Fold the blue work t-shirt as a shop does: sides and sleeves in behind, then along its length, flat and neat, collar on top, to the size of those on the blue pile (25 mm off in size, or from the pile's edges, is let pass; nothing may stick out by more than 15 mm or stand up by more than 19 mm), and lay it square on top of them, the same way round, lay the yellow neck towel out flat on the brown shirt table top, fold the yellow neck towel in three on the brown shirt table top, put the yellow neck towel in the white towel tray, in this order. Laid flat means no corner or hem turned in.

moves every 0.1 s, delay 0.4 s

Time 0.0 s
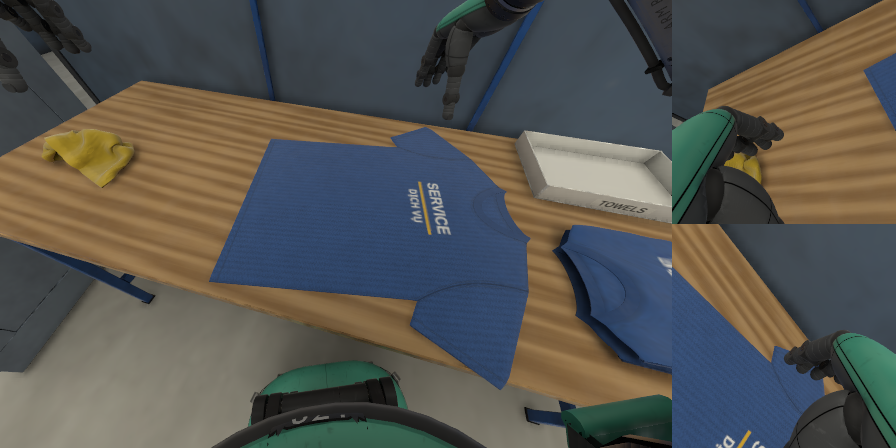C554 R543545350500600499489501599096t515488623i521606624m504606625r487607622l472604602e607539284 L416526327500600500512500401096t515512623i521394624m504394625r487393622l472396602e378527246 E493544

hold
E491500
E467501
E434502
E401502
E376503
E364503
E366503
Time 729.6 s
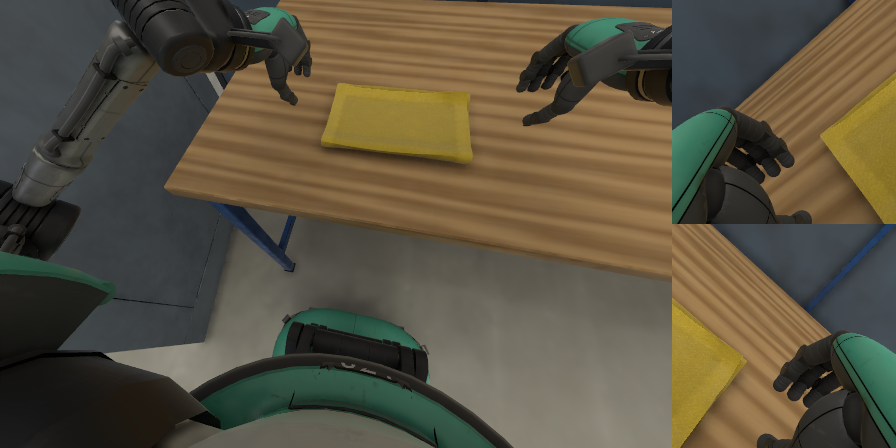C565 R568562325501595531504469595038t515521624i521573626m504573625r487574622l472576609e622550226 L480561343511595529467531411039t515480625i521426626m504426625r487426621l472424609e395559278 E512550

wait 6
R496501498499500500500t500497500i500502500m500503500r500502500l500503500 L502501497499500500500t500502500i500498500m500498500r500497500l500498500
R492503497498500500500t500492500i500508500m500508500r500508500l501506500 L506503494498500501500t500508500i500492500m500492500r500492500l500493500
R488505496496500500500t500486500i500513500m500513500r500513500l500513500 L509505491497500502500t500513500i500487500m500487500r500487500l500487500
R485507495495500500500i500511500m500511500r500511500 L512507490495500502500m500489500r500489500l500490500
R482510495494500500500 L514510489494500502500
R481512496494500500500l500502500 L516512488494501502500l500499500
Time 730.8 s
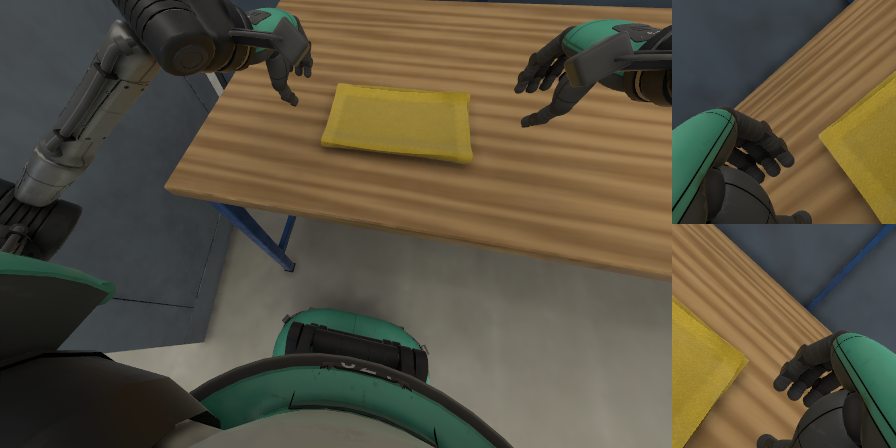C565 R567562324501595530504470595043t515518624i521576626m504576625r487577622l473578609e622551227 L481561342510596528467530410043t515482625i521424626m504424625r487423621l472421609e396560279 E512550

R481513497493500501500 L516513490494501502500t500501500
R482513498493500501500 L516513492494500502500i500499500
R484513500493500500500 L515513493494500502500
R487513501494500500500 L513513494494500502500
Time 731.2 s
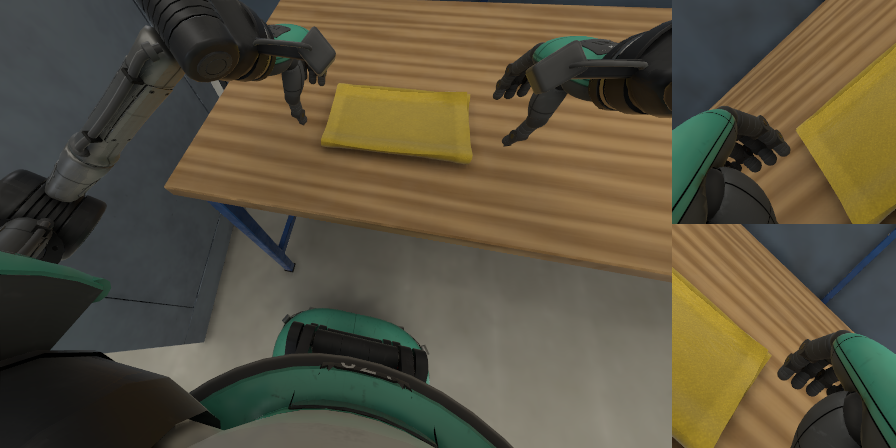C565 R560567322501598522504478598065t515507624i521587626m504587625r487587622l472590609e618555234 L487565337507598520466521409065t515493625i521413626m504413625r487413621l472411609e402562283 E512550

R490511501496500500500 L510511497495500502500
R493508501497500500500 L507508498497500501500
R496504500
L501501499
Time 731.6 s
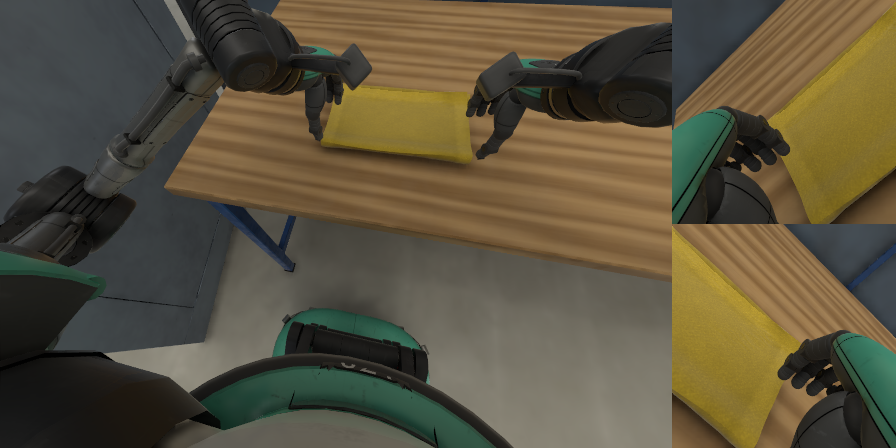C565 R553572321501599512504488599066t515506624i521587626m504587625r487587622l472589609e614559241 L493571333504599511465512407066t515494625i521413626m504413625r487413621l472411609e408565286 E512550

hold
hold
R499501501 L500501500
R498503501 L500503501
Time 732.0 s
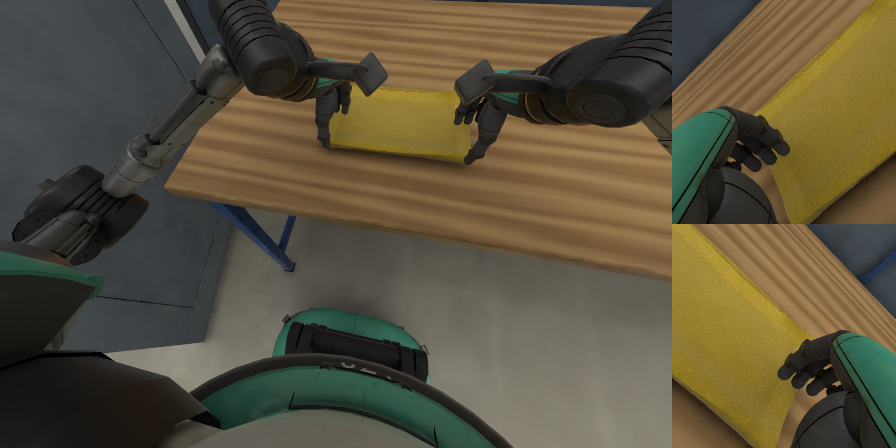C565 R551575321501600509504491599066t515506624i521587626m504587625r487587622l472589609e612560243 L495574333503600508465509407066t515494625i521413626m504413625r487413621l472411609e410566287 E512550

R498506502 L501506501
R498507502 L501507500
R498509502 L501509500
R498509501 L501510500
R499509500 L500509500
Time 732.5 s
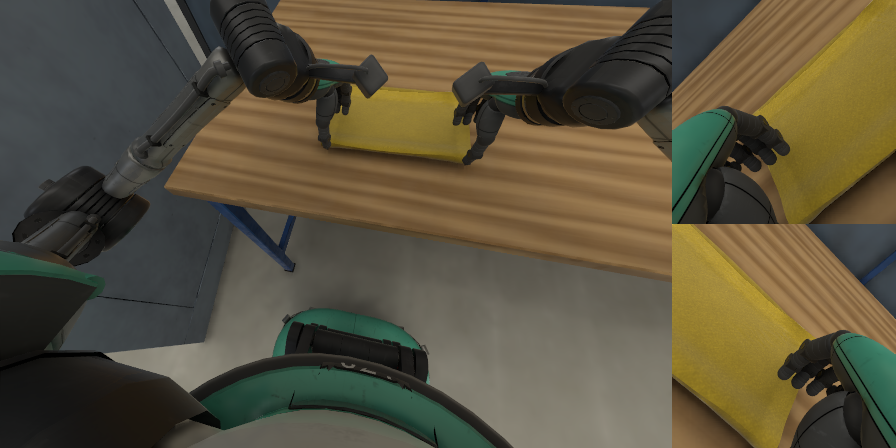C565 R550576322501600509504491599066t515506624i521587626m504587625r487587622l472589609e612561243 L495575333503600509465509407066t515494625i521413626m504413625r487413621l472411609e410567287 E512550

R500508500 L500508500
R500507500 L500507500
R500505500 L500505500
hold
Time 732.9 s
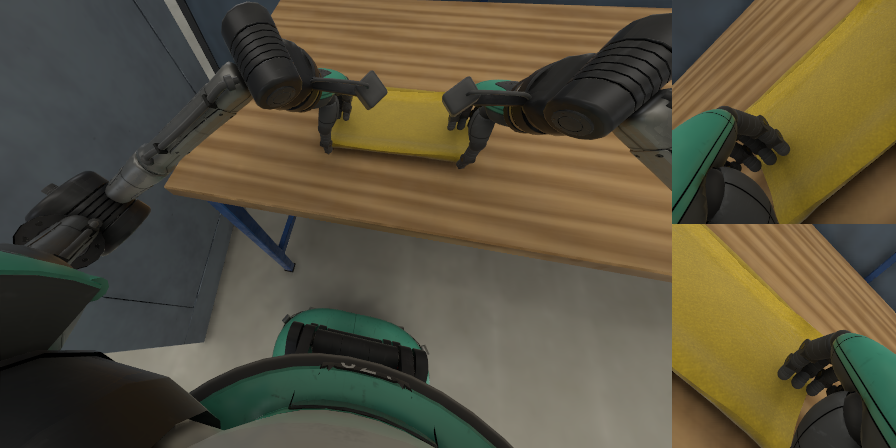C565 R549580322501600509504491599066t515506624i521587626m504587625r487587622l472589609e611562242 L496579333503600508465509407066t515494625i521413626m504413625r487413621l472411609e410568285 E512550

hold
hold
L500501500
R500501500 L500503500m500499500
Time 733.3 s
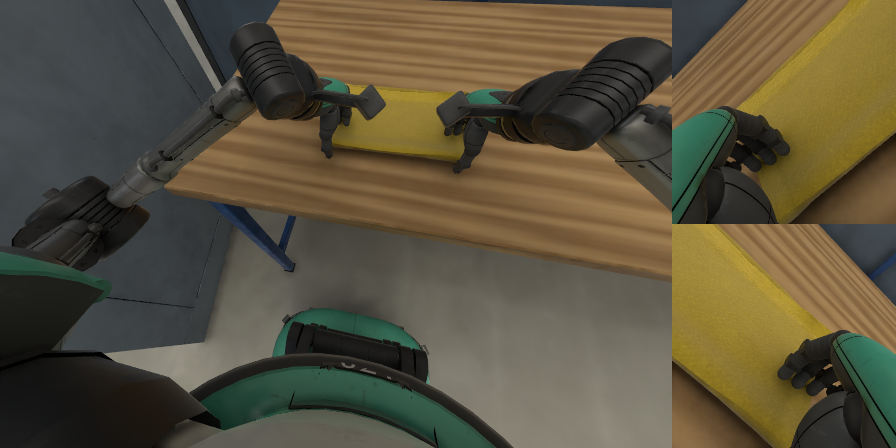C565 R549582322501600509504491599066t515506624i521587626m504587625r487587622l472589609e611563241 L495581333503600509465509407066t515494625i521413626m504413625r487413621l472411609e409569284 E512550

hold
hold
hold
hold
hold
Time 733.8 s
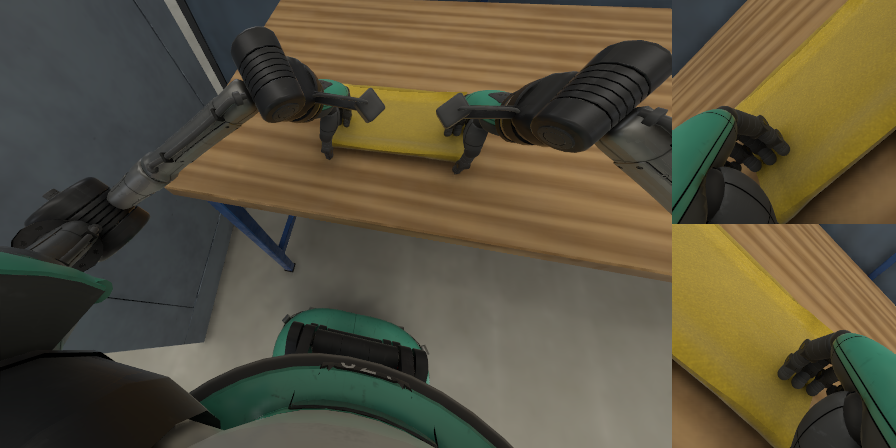C565 R549583322501600509504491599066t515506624i521587626m504587625r487587622l472589609e611563241 L495582334504600509465510407066t515494625i521413626m504413625r487413621l472411609e409569284 E512550

hold
R500501501i500501500m500501501
hold
Li500500499
hold
Ri499501499
R500501500
R500503500m499501499 Li500501500
hold
Li500501501
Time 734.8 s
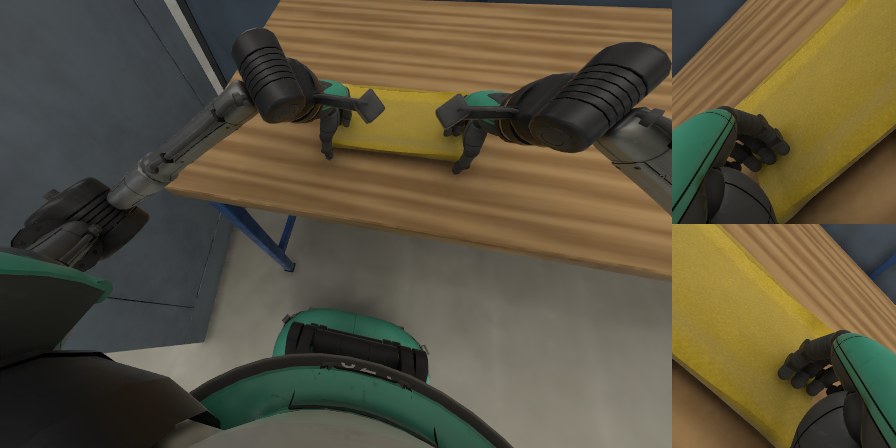C565 R549583323501600509504491599066t515506624i521587625m504587626r487587622l472589609e611563241 L495582333503600509465510407066t515494625i521412625m504413625r487413621l472411609e409569284 E512550

Lm501499500
Ri501500501m500500501
hold
Rm501500501 Lm500499500 B493500500
B479500500
B463500500
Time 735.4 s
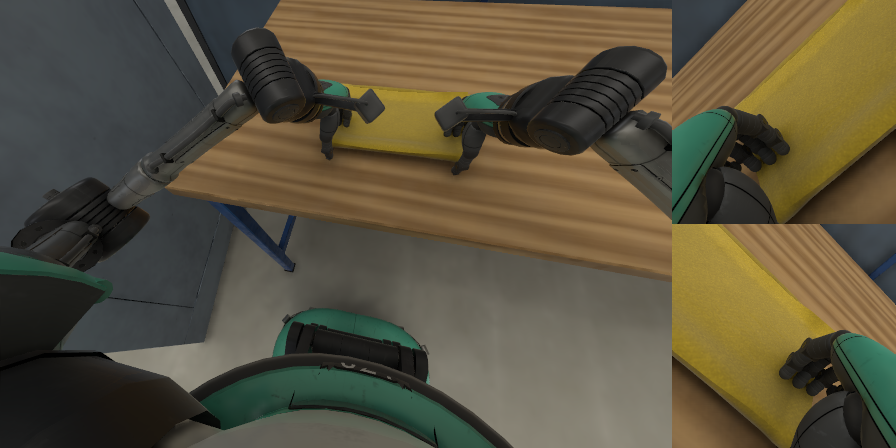C565 R549583323501600510504490599067t515506624i521588625m503588625r487587622l472589609e611563241 L495582334503600509465510407066t515494625i521413626m504413625r487413621l472411609e409569284 E512550

Ri500498500 B451500500
Ri500497500m500497500 Li500503500m500502500 B443500500
Ri500497500m500497500 B441500500
Ri500497500m500497500 Li500503500m500502501 B442500500
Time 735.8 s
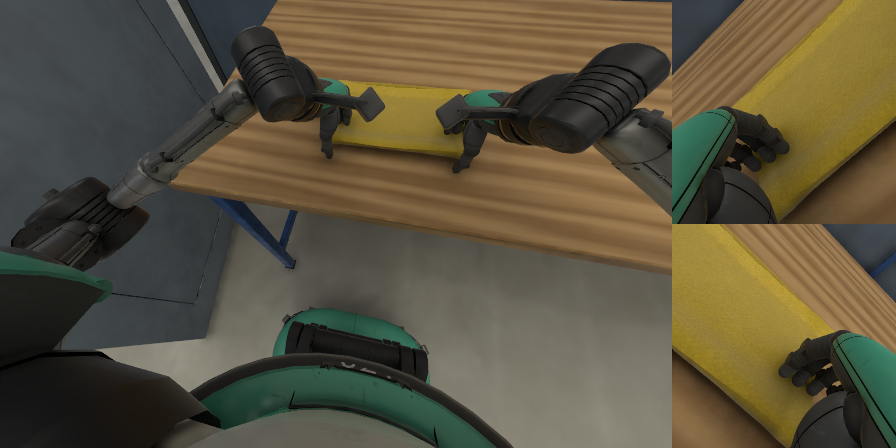C566 R550583322501600510504490599068t515506624i521590626m504590626r487588622l472589609e611563240 L495582333504600509465509407068t515493625i521411625m504410625r487412621l472411609e409569283 E512550

Rm500497500 B448500500
Rm500497500 Lm499502501 B457500500
Lm499502500 B470500500
B485500500
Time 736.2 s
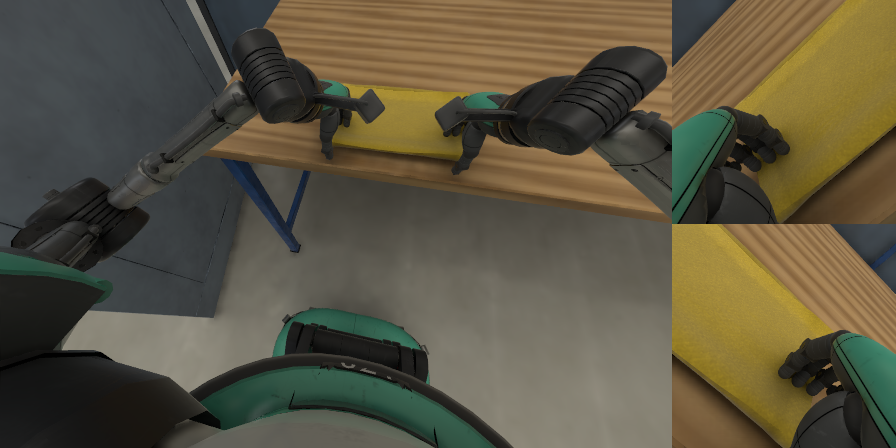C565 R550583323501600510504490599067t515506624i521588625m504588626r487588622l472589609e611563241 L495582334504600509465510407066t515494625i521413625m504412625r487412621l472411609e409569284 E512550

Lm500501499
hold
Li500499500
Rm500501500
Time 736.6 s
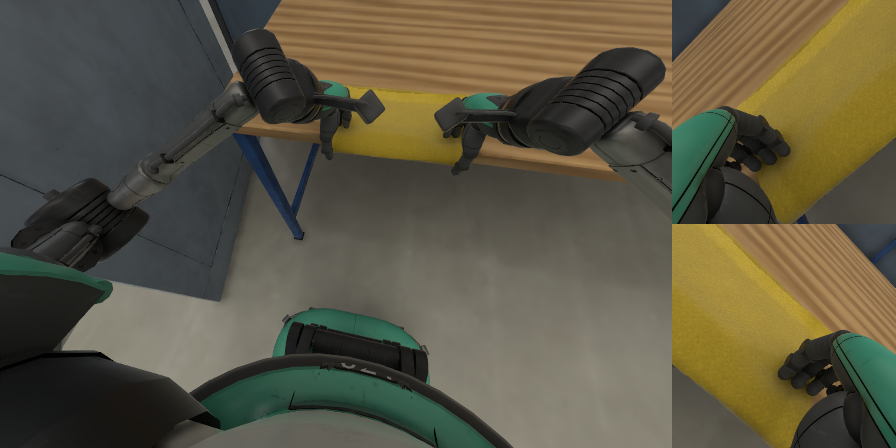C565 R550583323501599510504490599066t515506624i521587625m504587626r487588622l472589609e611563242 L496582334504599509465510407065t515494625i521414626m503413626r487412621l472411609e409569285 E512550

Ri500502500m500502500 Li499498500
Li499498500m501499501
Ri499502500m500501500
Li500498500
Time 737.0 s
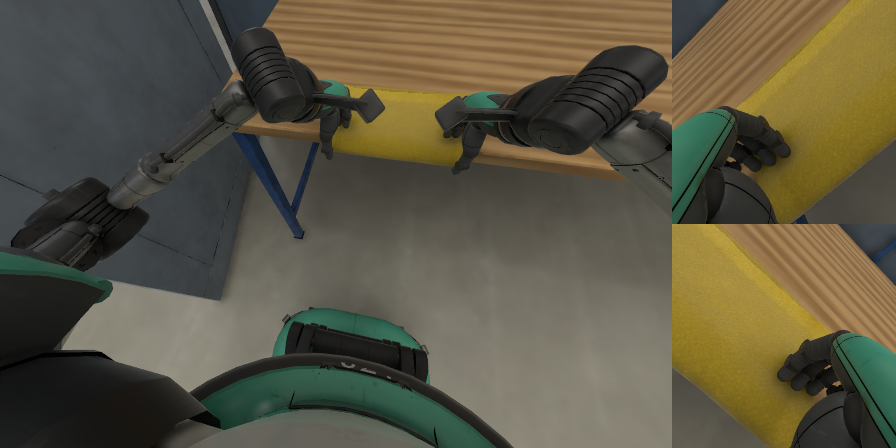C565 R549583323501600510504490599064t515506624i521585625m504585625r487588622l472589609e611563241 L495582333504600509465510407064t515494625i521415626m504414625r487412621l472411609e409569284 E512550

Rm499502500 Lm500499500
R500500500500500500500 L500500500
hold
Ri500501500
Rt500499500i501502500m500503501r500501500l500502499 Lt500502500i501496499m500498500r500498500l500498499
R501502500502500500500t500495500i501507500m500507501r500505500l500505498 L500502500502500499500t500505500i501492499m500494500r500495500l500495498
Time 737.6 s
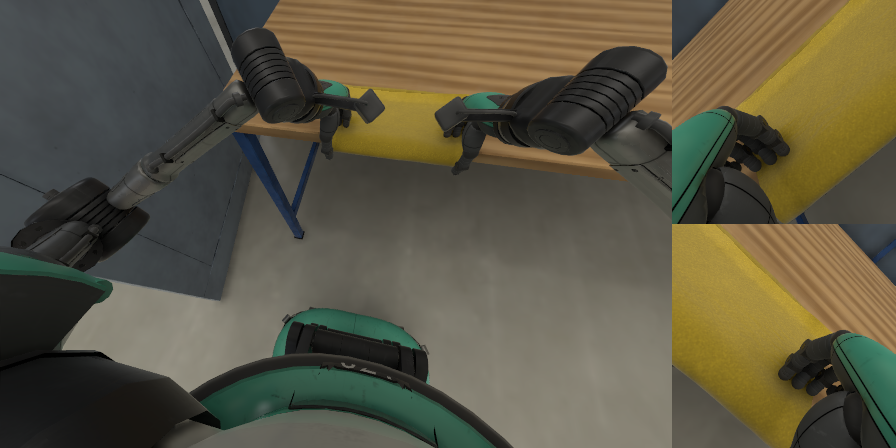C565 R549583322501600510504490599066t515506624i520587625m504587625r487588622l472589609e611563241 L495582333503600509465510407066t515494625i521413626m504413625r487412621l472411609e409569284 E512550

R500503499504500500500i501508500m501508501 L500503499504500498500m500493500
R500505496508500500500i500507499m501507500 L499505497508500497500i500494500m500493500
R500507495513500500500 L498506496512500496500
R500508495515500499500 L498507495514500495500i500501501
R500508496516501499500 L499508495515500494500
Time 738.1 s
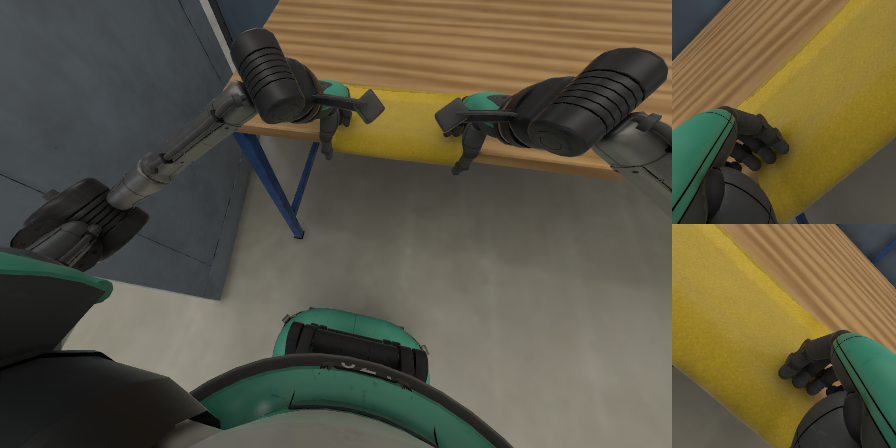C565 R549584322501599512504488599072t515504624i521591626m504591625r487591622l473590609e612563239 L495582333504599511465512407072t515496625i521408625m504410625r487409621l473410609e408569283 E512550

R500508497517501499500i500499500m500499500 L499508497516500494500i500504501m500501500
R500508498517500499500i500498500 L499508498516500494500i500503500
R500508499516499500500i500497501m499497500 L500507499515500494500i500503500m500502500
R499507499515500500500i500497501m499497500 L500507499514500494500i499503500m500502500
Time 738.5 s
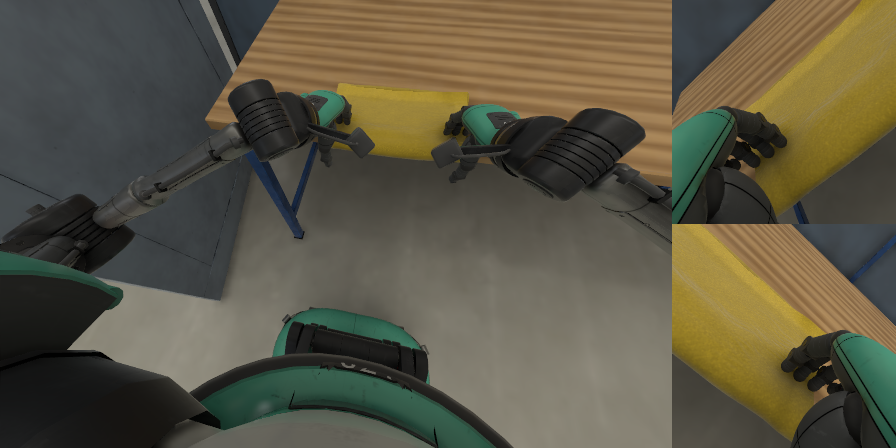C565 R549586321502595530504470595080t515502624i521596625m504596625r487593622l473592608e614565230 L495585332511595528467530411079t515498625i521404625m504404625r487408621l473408608e401571275 E512550

R499506500512500499500i500497501m499496500 L500506499511500496500m500502500
R499504500509500499500i500497500 L500504500508500497500m500502500
R500502500505500500500i500497500m500496500 L501503501i500502500
Lm500502500
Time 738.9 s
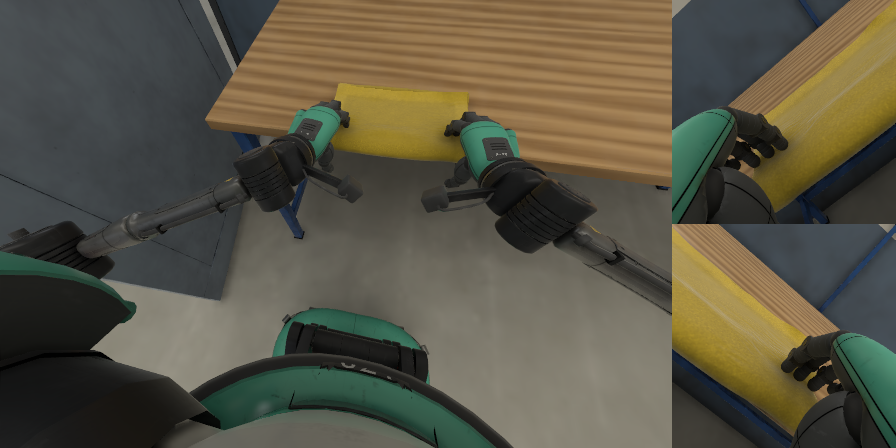C565 R550589321502585552504448585079t515501624i521595625m504596625r487593622l473592608e615567221 L495587333519585549470553420077t515499625i521407625m504405625r487408621l473408608e396573266 E512550

R500501500 L500500500500500500500
Rm500497500
hold
Ri501498501
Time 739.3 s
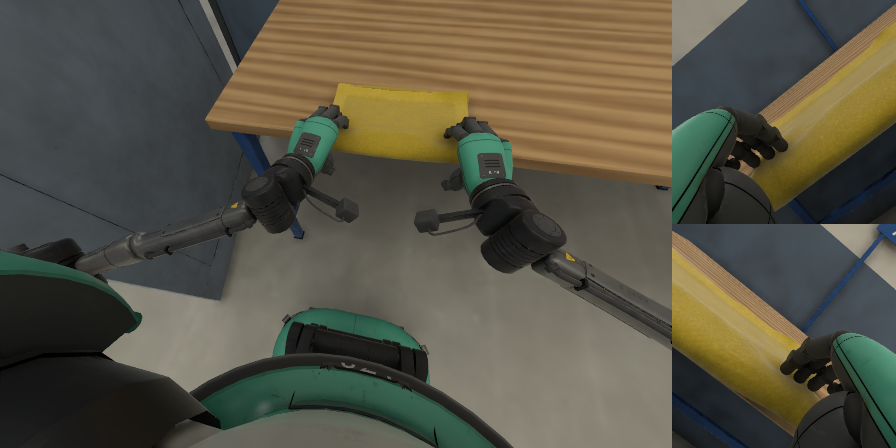C565 R549590322503579561504439579077t515501624i521593625m504593625r487593622l473592608e614568219 L495588333522579557472561426076t515499625i521408625m504407625r487408621l473408608e396574263 E512550

Rt500501500i500496500l500498501 Li500502500m500502500r500502500l500502501
R500500500501500500500t500507500i500492500m500493500r500494500l500493501 L500501500501500500500t500495500i500507500m500507500r500507500l500507501
R500501501502500500500t500512500i500488500m500488500r500489500l500488501 L500501500502500499500t500489500i500512500m500512500r500512500l500512501e499499500
R500502502504500500500t500512500i500487500m500488500r500489500l500489500 L501501501504500498500i500513500m500512500r500512500l500512500e499500498
R500503502506500500500t500511500i500487500m500488500r500488500l500497500 L501502502506500498500t500490500i500512500m500512500r500506500l500504500
R500504502508500500500t500501500i500498500m500499500r500496500l500502500 L501503502507500497500t500492500i500505500m500505500r500505500l500502500
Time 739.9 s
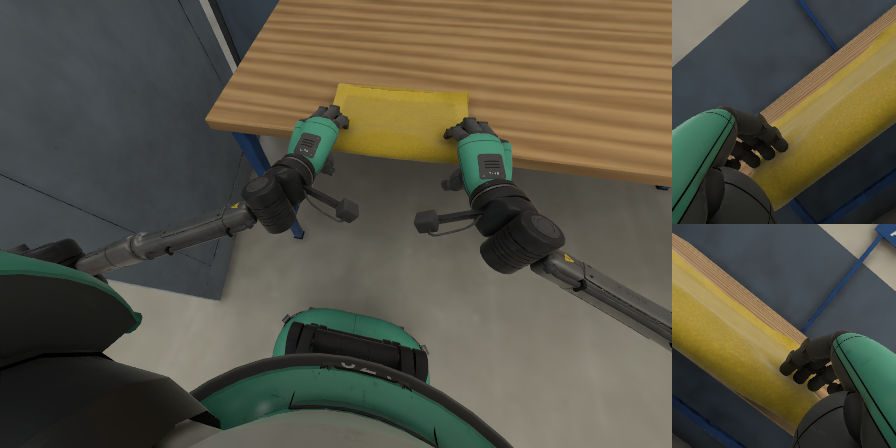C565 R549590322503578562504438578073t515503624i521590625m504592625r487592622l473589609e614568218 L495588333522579558472562427073t515498625i521410625m504409625r487410621l473411609e396574263 E512550

R500504502508500499500t501512498i500492499m500496499r500496500l500501500e498504496 L501504503508500497500t500498500i500505500m500505500r500504500
R500504503508500499500t500501500i500500499m500496500r500497499l500497500e498504497 L501504503508500497500t500497500i500505500m500505500
R501503504509500500500t500502500i500500501r500495500e497505497 L501503504508500497500i500505500m500505500
R501503504509500500500i500501501m500495501r500497500 L501503504509500497500t500494499i500503500m500502500r500503500l500502500
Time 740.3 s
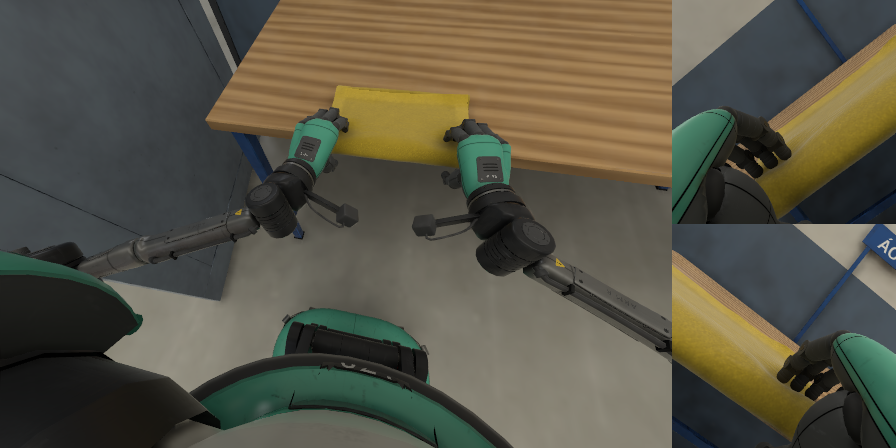C565 R549590323503572569504431572052t515516624i521582625m504582625r487580622l473581610e613570217 L496588334524572565475569432051t515485625i521419626m504419626r487421621l473420609e395575262 E512550

R500503504509500500500i500499500m500498500r500497500 L502503504509500497500t500500499i500501500r500501500l500499500
R500502504509500500500t501516497i500490499m500496499 L501502504508500496500t500495499i500504499m500502499r500503500l500503500
R501502504509500500500t499500500i500498500m500496500r500499500 L501501504508500496500t501487498i500509499m500505499r500504500l500504500
R501501504509500500500t500499500i500498500m500499500r500499500l500499500 L501501503508500497500t500501500i500501500m501500500r500499500l500501500
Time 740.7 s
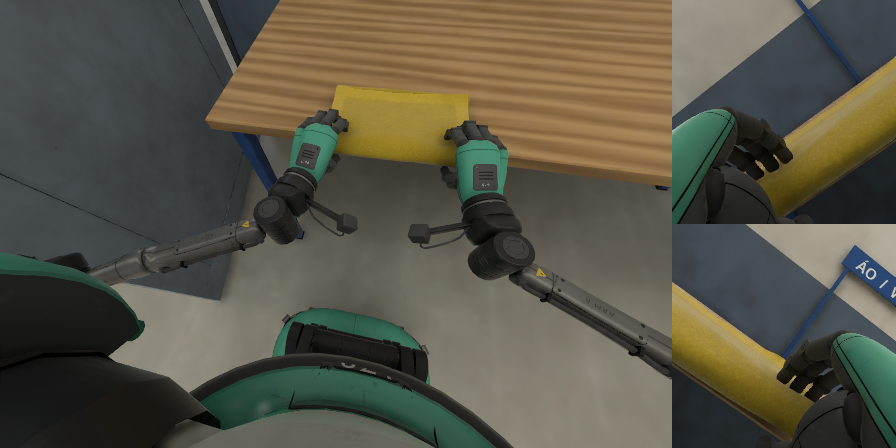C565 R549590324504562578503422562048t515518624i521582626m504580625r487577622l473578610e612572216 L496588335527562573478578442044t515482625i521423626m504422625r487424621l473422609e396577259 E512550

R500500503508500499500t499492501i500497500m500498500l500500499 L501501503507500498500t500498500i500503500m500502500r500503500l500503500
R500500502505500499500m500498500 L501501502505500498500t500496500i500505500m500503500r500504500l500504500
R500500501502500500500i500496500 L500500501t500495500i500504500
Lt500498500m500502500
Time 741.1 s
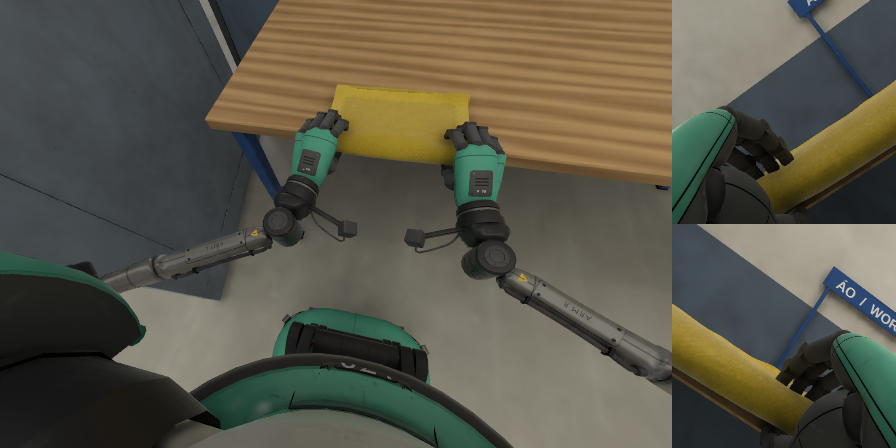C565 R549589326504551586503414551040t515522624i521578625m504577625r487576622l473578610e610575215 L497588337530551580482586452033t516474623i521426625m504425625r487427621l473425609e398579256 E512550

Rm500499500l500500501 Lm500502500r500503500l500503500
Ri500497500m500498500r500499500l500497501 Li500503499m500502500r500503500
R500499500499500500500t500504500i500494500m500495500r500495500l500494500 L500499500499500501500t501489497i500509498m500505499
R500497500498500500500l500496500 L500497500498500501500t502474491i499516496m500509498
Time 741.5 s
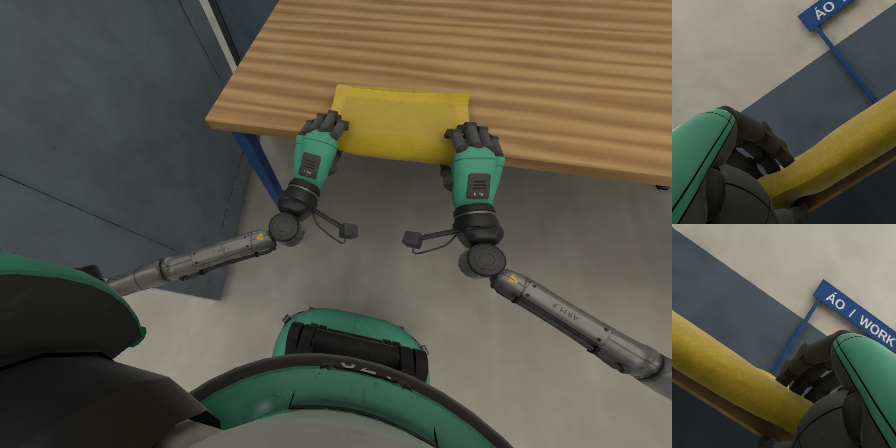C565 R549589326504547588502412547041t515519624i521575625m504575625r487576622l473578609e609576215 L497588337531547583484588456030t515473624i521428625m504427625r487430622l473429609e398580256 E512550

R500495500498500500500t500504500i500494500m500495500r500495500l500496500 L500496500498500501500t504463483i499522493m500512496r500502500l500501500
R500494499498500500500t500503501i500493500m500495500r500494500l500495500 L500495500498500501500i499521493m500511496r500503500l500502500
R500494499497500500500t500503500i500493499m500495500 L500495500497500501500t502477488i500521493m500510497r500504500l500503500
R500494500496500501500t500504500i500493499m500495500r500494500l500495500 L500495500496500501500m501510497r500504500l500504500
R500494500496500501500t500505500i500493500m500495500r500494500l500495500 L500495499496500502500t503478488i500521493m501510497r500504500
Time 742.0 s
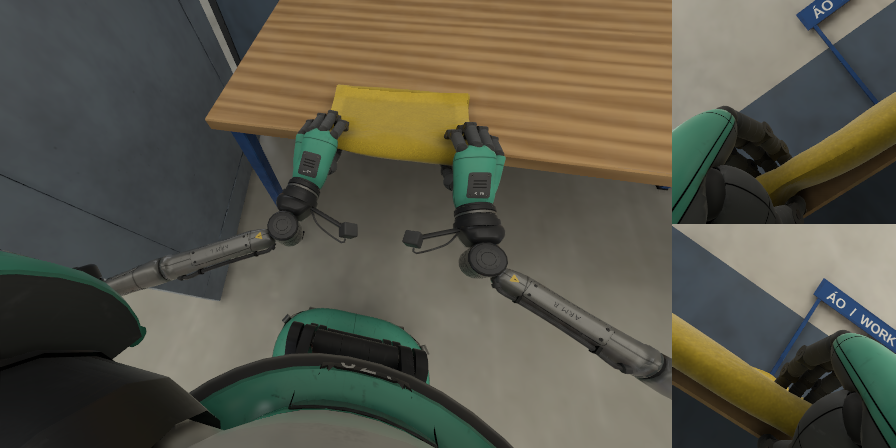C565 R549588326504548587502412548035t515522624i521572626m504572625r487572622l473573609e609575215 L497587337531548582483588455013t517460620i521433624m504432624r487433622l473431609e398580256 E512550

R500495500496500500500i500495500m500495500r500494500l500495500 L500495499496500502500t502477487i499522493m501511497r500504500l500503500
R500496499496500500500t500505500i500495500m500494500r500494500l500495500 L500496499496500501500t502476487m500511497l500502500
R500497499496500500500t500505500i500493500m500494500r500494500l500495500 L500497499497500501500t502475486i498522492m500511496r500503499l500502500
Rt500505500m500494500r500494500l500495500 L499498500498500501500t502474485i498523491m500512496r500503499l500503500
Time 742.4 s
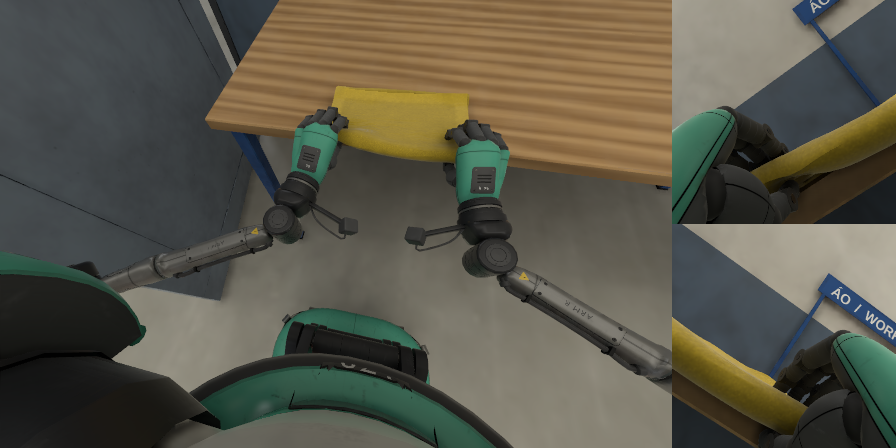C565 R549586326504552585503415552025t515525624i521564625m504566625r487565622l472567609e610574215 L497585337530552580481585451006t518456619i521435624m504434624r487436622l473435609e397579257 E512550

R500499500t500505500i500493500m500494500r500494499l500495500 L499498500t503473485r500504499
Rt500506500i500491499m500493500r500493499l500495500
Rt500507499i500490498m500493499r500494499l500495500 Lt504473485i502524491m501512496l500501500
Rt500508499m500492498r500494500l500495500 Li502524491
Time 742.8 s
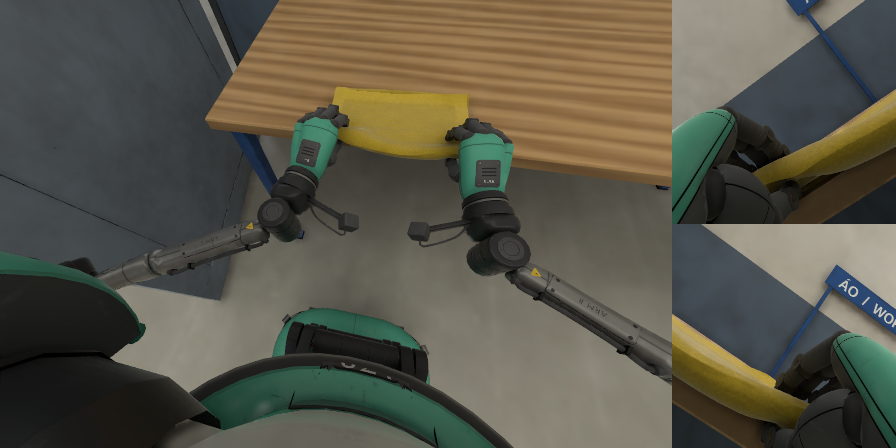C565 R549585326504557582503418557014t515531625i521559626m504560626r487558622l472561609e611573215 L497584337529557577480582447005t517456620i520436625m504436624r487439622l472438609e397578258 E512550

R500501500t499504499i499495498m500491498r501494500l500495500 L500500500l500501500
Rt500508498i499493498m501495498l501495500 Lt502471484m500513495r501503500l500501500
Rt500514496i499489496m501494497r501496499
Li497524491l500501500
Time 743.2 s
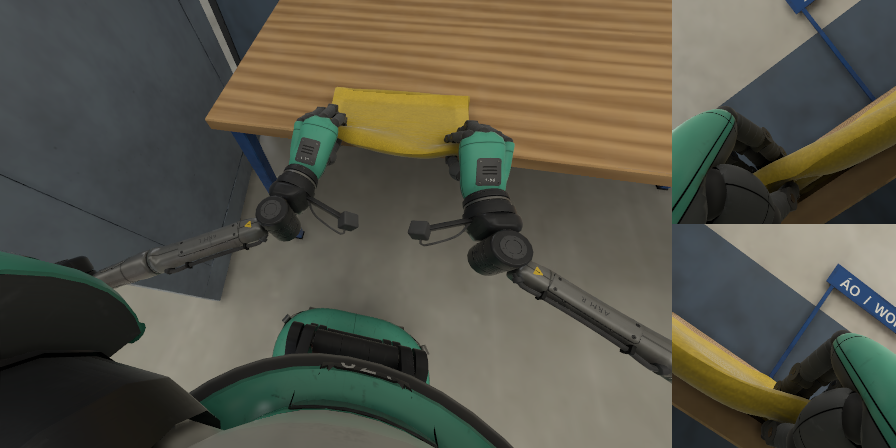C565 R549585326504557582503418557008t515532626i522555627m504556627r487552622l472555609e611573216 L497584337529557577479582447005t518456620i522436625m504437625r487440622l472440609e397578258 E512550

Rr501496498l500499500 Lt502471483i497525490r500504499l500501500
Lm500514494
Lt504470483l500501500
Rt500514496
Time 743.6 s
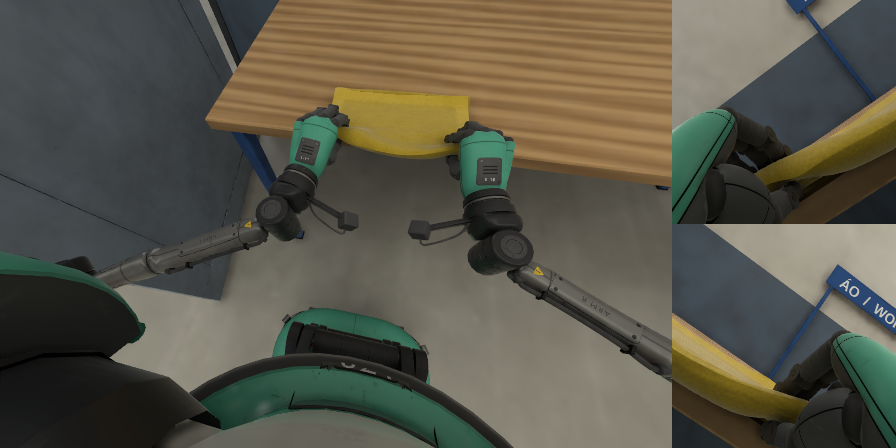C565 R549584326504557582503418557007t515532625i522554627m504555627r487550623l473549609e611573216 L497584337529557577480582447005t518456621i522436625m504437626r488441623l472441609e397578258 E512550

Rt500515496i498488496
R500499500t500516495m500493496 L499496501
R500493501t501517495i498487495 L500491502
R501486504t501518494i498487495 L500485504i504526490e500496508
R502480506t501519494i498487495m501493497 L501480506e500495511
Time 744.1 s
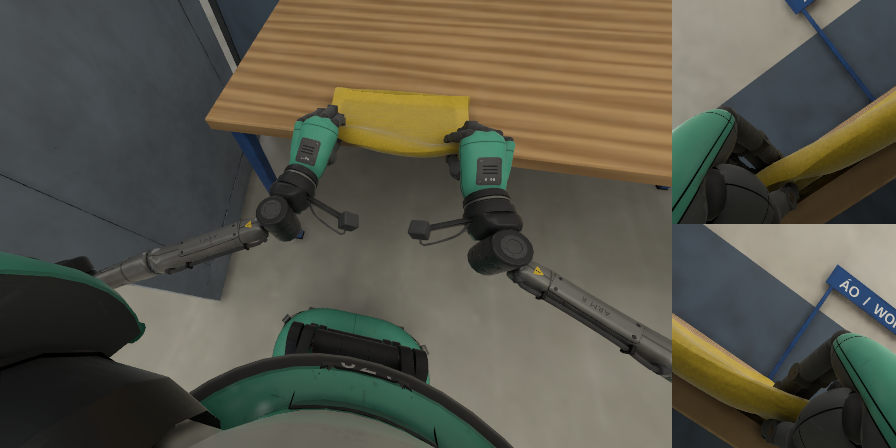C565 R549584326504557582503418557006t516533625i523554627m504555627r487550623l472549609e611573216 L497584337529557577479582447004t515456621i515436625m503437625r487442622l472442609e397578258 E512550

R502475507t501520494i497486495 L501476508e502495512
R502472509t501521493i497485494r500498499 L502472509l500501500e503495513
R503470511i497484494m501493496 L502471511t505470482
R503471512t502523492i499483494m501492496r500498499 L502471513
